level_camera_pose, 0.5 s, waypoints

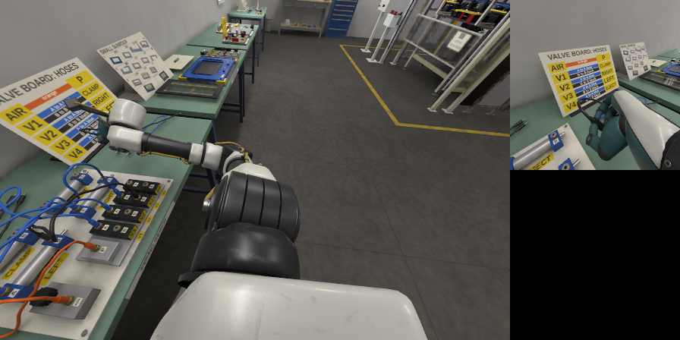R -506 396 466, -62 76 -18, -45 -15 88, 1, tips 19 35 106, 19 57 107, 7 45 63, -10 43 56, -22 42 51. Base. Head -85 49. Camera 577, 3 76 65, 100 -4 0
R373599366438576482455485588001t500500500i500500500m500500500r500500500l500500500 B500500500 E500500

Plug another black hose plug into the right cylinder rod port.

R368604352424535445441501581000t503521488i504481487
